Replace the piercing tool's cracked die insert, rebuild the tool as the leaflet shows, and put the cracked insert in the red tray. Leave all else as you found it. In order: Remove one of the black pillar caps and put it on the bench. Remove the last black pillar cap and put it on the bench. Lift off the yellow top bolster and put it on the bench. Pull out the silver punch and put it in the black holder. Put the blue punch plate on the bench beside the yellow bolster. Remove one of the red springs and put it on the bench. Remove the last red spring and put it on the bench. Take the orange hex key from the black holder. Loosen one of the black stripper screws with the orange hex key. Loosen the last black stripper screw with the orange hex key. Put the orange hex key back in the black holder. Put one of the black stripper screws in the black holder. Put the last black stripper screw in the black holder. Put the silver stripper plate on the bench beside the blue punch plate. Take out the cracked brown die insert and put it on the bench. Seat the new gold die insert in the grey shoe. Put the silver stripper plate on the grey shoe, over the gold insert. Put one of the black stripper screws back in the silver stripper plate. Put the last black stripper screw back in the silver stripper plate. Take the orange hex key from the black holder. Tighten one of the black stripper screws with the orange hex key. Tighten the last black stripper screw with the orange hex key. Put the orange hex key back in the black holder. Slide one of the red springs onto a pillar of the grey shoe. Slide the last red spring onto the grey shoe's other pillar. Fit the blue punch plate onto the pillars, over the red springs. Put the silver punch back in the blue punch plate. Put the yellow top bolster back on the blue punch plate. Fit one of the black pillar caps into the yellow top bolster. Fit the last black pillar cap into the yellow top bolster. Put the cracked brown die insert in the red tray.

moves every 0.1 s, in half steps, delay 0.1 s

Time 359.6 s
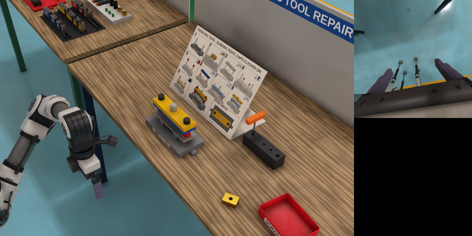C541 R436741450500600500557500418110e391725514

hold
R500498500
R500490500e500490500
R500480500e500480500
R500470500e500468500
R500462500e500462500
R500452500e501454498
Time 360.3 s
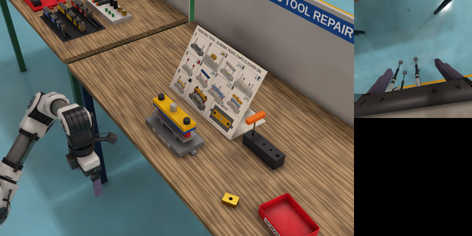C541 R436737450500600500557500418110e391721514

R500442500e501450496
R500448500e499452497
R500456500e500456500
R500460500e499458502
R500456500e500456500
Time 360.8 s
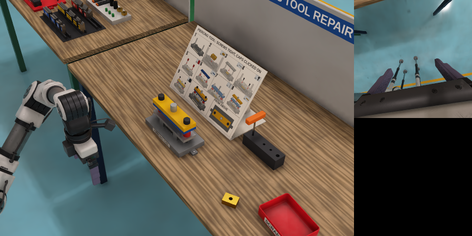C541 R436723450500600500557500418110e391707513

R500454500e500456500
R500456500e500456500
R500460500e500458500
R500458500e500458500
R500458500e500458500
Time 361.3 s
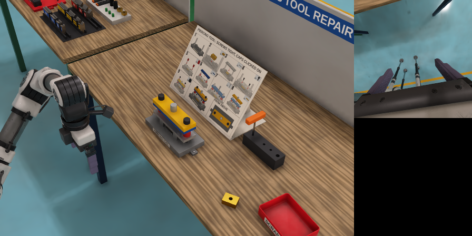C541 R436712450500600500557500418110e391696513

R500458500e500458500
R500462500e499460502
R500458500e500458500
R500460500e500458500
R500458500e500458500
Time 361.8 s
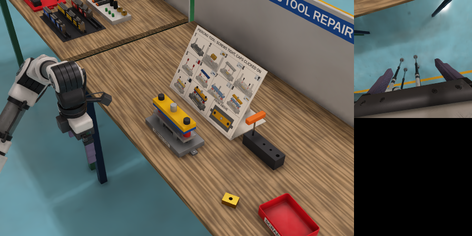C541 R436701450500600500557500418110e391685513

R500458500e500458500
R500458500e500458500
R500458500e500458500
R500460500e500458500
R500458500e500458500
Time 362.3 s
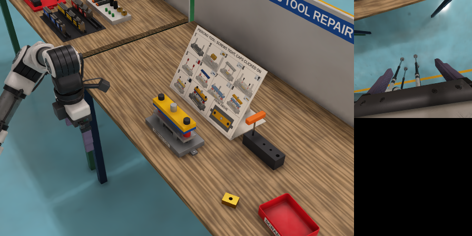C541 R436691450500600500557500418110e391675513

R500458500e500458500
R500462500e502460501
R500470500e501462506
R500480500e499474504
R500490500e499486502
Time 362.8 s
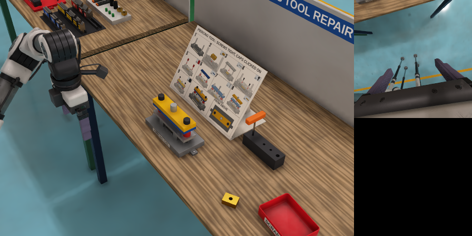C541 R436682450500600500557500418110e391666514

hold
hold
hold
B501499500
B508497500
B518493500
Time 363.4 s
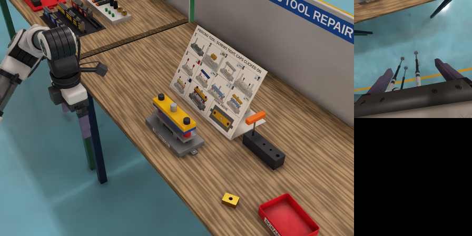C541 R437681450500600500557500418110e392665514

B529488500
B539484500
B548480500
B555477500
B560475500
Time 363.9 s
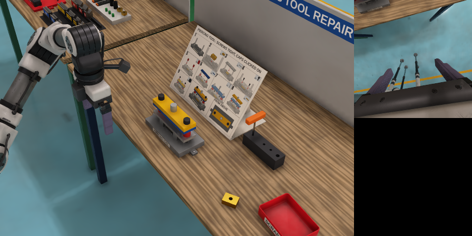C541 R455681454500600500557500418110e413665519

B564474500
B566473500
B565473500
B563474499
B558476499
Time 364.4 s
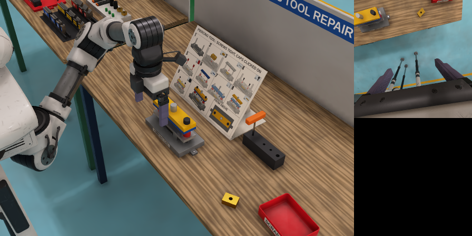C541 R491681461500600500557500418110e448665526

B553478500
B545481500
B536485500
B526490500
B515494500
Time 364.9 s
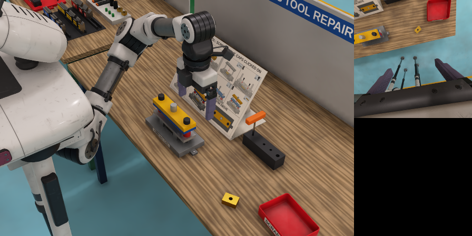C541 R515681466500600500557500418110e469665530

hold
hold
hold
hold
hold
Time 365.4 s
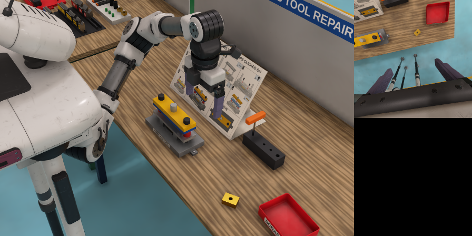C541 R518681467500600500557500418110e472665531

hold
hold
R497506508500494500460
R498516518500488500460
R495532535500478500460
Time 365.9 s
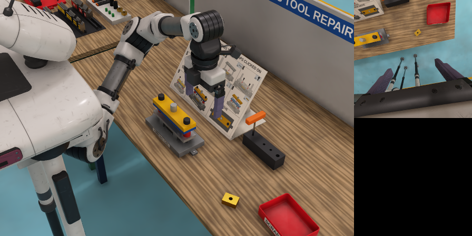C541 R518682468500600500559500419110e472665531

R491546552500468500500
R488562570500456500460
R486572580500448500460
R485576585500444500472
R484576586500442500500
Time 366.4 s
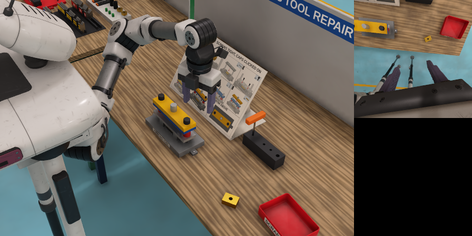C541 R515696484500600500583500444070e460671542

R484576586500442500500e416530534
R486578587500444500500
R486578587500444500500
R486576587500444500500
R484576586500444500500
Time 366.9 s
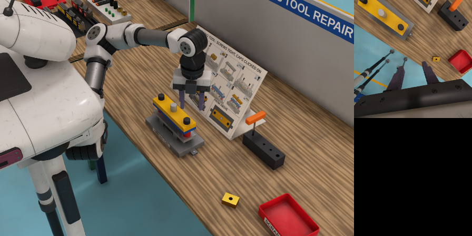C541 R511716506500600500600500492046e440680551

R484576586500444500500
R484578586500444500500
R485574585502444501500
R487566576503450499500
R489556563501460498500
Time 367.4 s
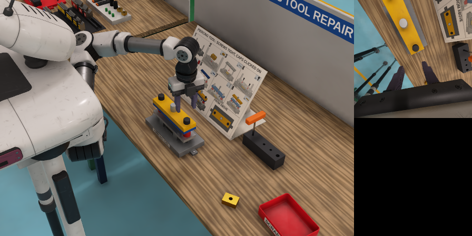C541 R507735527499600500592501540046e424689554

R491540545500472500500
R495524528500482500500
R498510513
hold
hold
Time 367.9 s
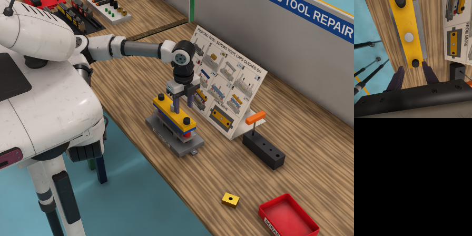C541 R505743535500600500583500556046e418693554

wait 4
R505506496
R510516492
R515534489
R515548489502498501500
R510550492
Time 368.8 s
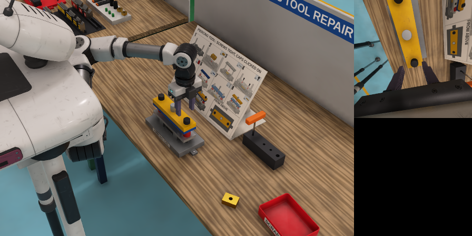C541 R507747534500600500583500556046e421695555

R504542498501500498500
R499530502
R499520502
R500512500
hold
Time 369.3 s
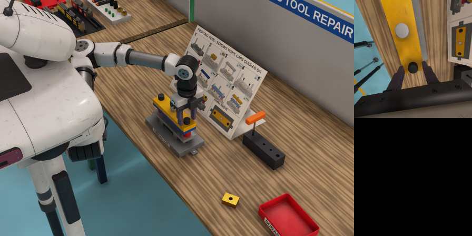C541 R508756533501600500582499557046e421698556

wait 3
R500500500500500500460
R500500500500500500460
R500500500500500500460
hold
hold
R500500500500500500463
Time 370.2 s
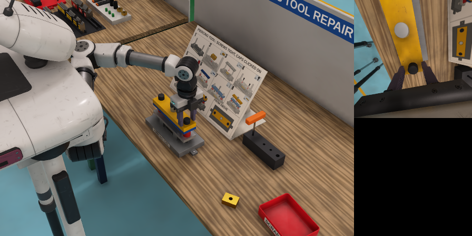C541 R508756533501600500582499557037e421698556

hold
hold
R500494500
R500484500
R500466500
R499448497
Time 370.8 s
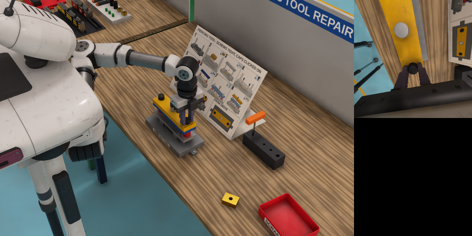C541 R508754533501600500583499557024e421697555

R501454491
R505472479
R509502462
R513532446
R513558436
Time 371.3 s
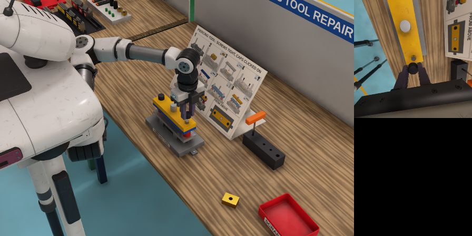C541 R509747529501600501582499557024e423693555

R513572431
R514582434
R512590440
R510596454
R507596468
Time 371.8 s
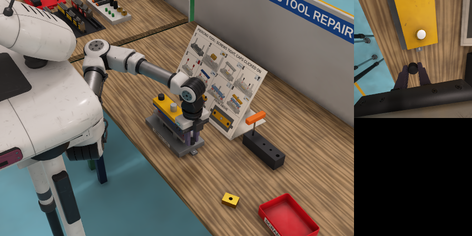C541 R513768512500600500583500556024e437702557

R502586482
R500568493500500500500
R501548498
R500532500
R500518500
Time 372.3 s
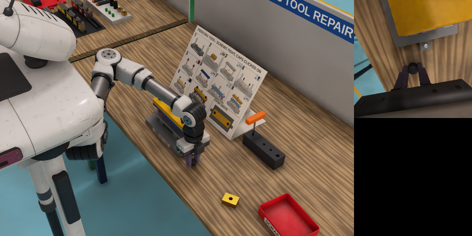C541 R513786508500600500582500557024e441709557

hold
hold
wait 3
R500502500
hold
hold
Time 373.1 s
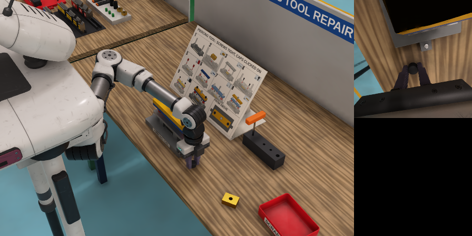C541 R513786508500600500582500557024e441709557

hold
R500500500
hold
hold
hold
R500500500500500500522
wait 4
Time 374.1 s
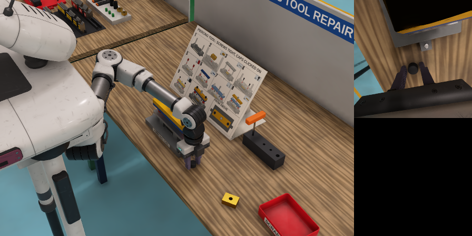C541 R514786508500600500582500557046e441709557

hold
R500498500
R499490502
R499476502
R498446503
R497418505
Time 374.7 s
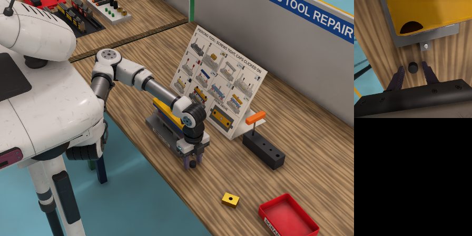C541 R513784508500600500583499557046e440708557

R490398518
R483394532
R474398552
R468410568
R461426585
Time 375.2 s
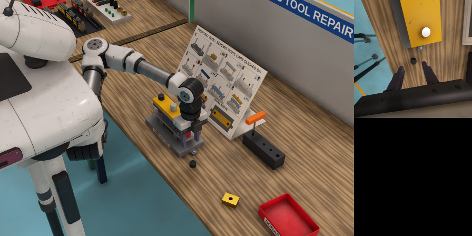C541 R510760515501600501583499556046e430696556

R455440593
R453456601
R450466604
R448474607
R448478607
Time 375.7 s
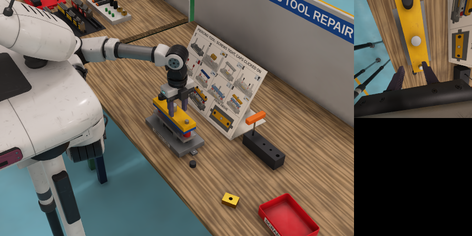C541 R499746538501600500582499557046e410693552

R448486607
R451498602
R459522588
R470542564
R485554533
